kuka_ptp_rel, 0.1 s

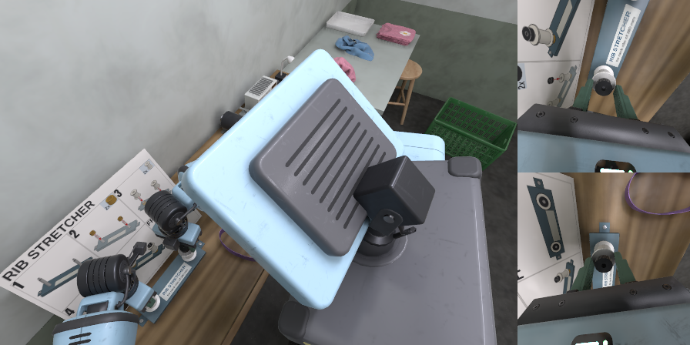R joints 104 4 -77 79 -105 99 157, 511 36 89, 1 0 -100, -99 -10 -1, 38. L joints 108 39 -81 96 -96 93 -37, 534 199 93, 0 -1 -100, -100 5 0, 38. Torso joints 409. Base. Camera 206 223 827, 23 -55 -80, -92 -39 0

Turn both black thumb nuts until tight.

R: PTP_REL {A1 0.48, A2 0.04, A3 -0.60, A4 -0.04, A5 0.56, A6 -0.36, A7 -8.32}
L: PTP_REL {A1 0.53, A2 0.01, A3 -0.65, A4 -0.14, A5 0.49, A6 -0.30, A7 8.16}
